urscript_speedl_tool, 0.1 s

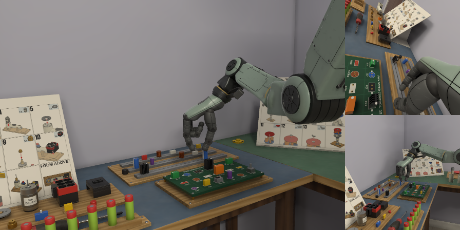R 72 268 940, -4 100 0, -99 -4 11, 9, tips 19 36 149, 21 76 150, 8 52 89, -13 49 79. Base. Camera 1104, -1 18 98, 100 4 0

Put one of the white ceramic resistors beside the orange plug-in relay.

speedl(in_tool([-0.113, 0.105, 0.014, -0.06, 0.00, 1.07]), a=5)
rq_move(238)
set_thumb([0.001, -0.016, 0.013])
set_index([-0.002, 0.025, 0.008])
set_middle([0.000, 0.000, 0.000])
set_ring([0.000, 0.000, 0.000])
set_base([0.000, 0.000, 0.00])
